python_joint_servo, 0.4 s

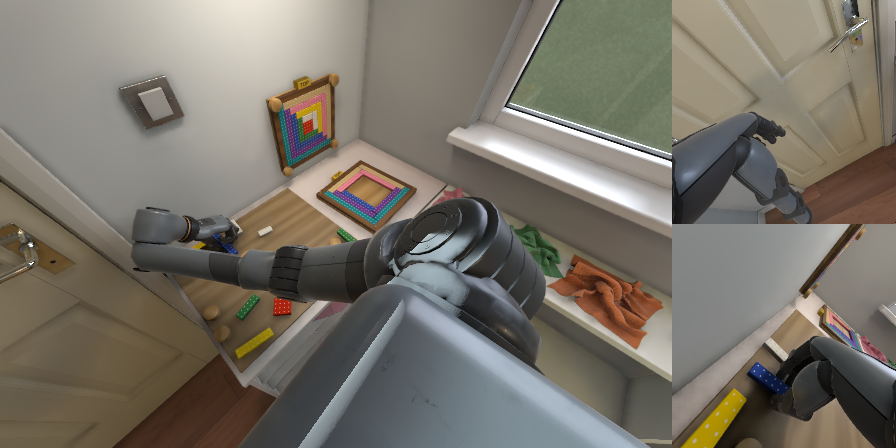R joints 43 -1 -22 49 -15 -104 115, 632 -174 26, -1 0 -100, 1 -100 0, 20, tips 17 29 124, 25 66 124, 6 65 125, -13 40 66. L joints 1 45 24 119 49 -90 5, 495 472 236, 0 0 -100, -100 0 0, 96, tips 17 13 122, 29 -106 123, 6 -107 125, -18 -107 121. Torso joints 690. Base. Head -50 51. Camera 99 -58 639, 40 -49 -78, -77 -64 0
right.servo_j([0.744, -0.016, -0.387, 0.858, -0.270, -1.813, 2.008])
right.gripper.move(0.020)
right.move_thumb(0.017, 0.029, 0.124)
right.move_index(0.025, 0.066, 0.124)
right.move_middle(0.006, 0.065, 0.125)
right.move_ring(-0.013, 0.040, 0.066)
left.servo_j([0.012, 0.788, 0.412, 2.069, 0.863, -1.567, 0.094])
left.gripper.move(0.096)
left.move_thumb(0.017, 0.013, 0.122)
left.move_index(0.029, -0.106, 0.123)
left.move_middle(0.006, -0.107, 0.125)
left.move_ring(-0.018, -0.107, 0.121)
torso.move(0.690)
base.move(0.000, 0.000, 0.000)
head.move(-0.878, 0.888)

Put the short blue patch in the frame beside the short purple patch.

right.servo_j([0.744, -0.017, -0.387, 0.856, -0.270, -1.813, 2.009])
right.gripper.move(0.003)
right.move_thumb(0.018, 0.041, 0.121)
right.move_index(0.025, 0.061, 0.124)
right.move_middle(0.006, 0.059, 0.123)
right.move_ring(-0.013, 0.040, 0.063)
head.move(-0.876, 0.888)
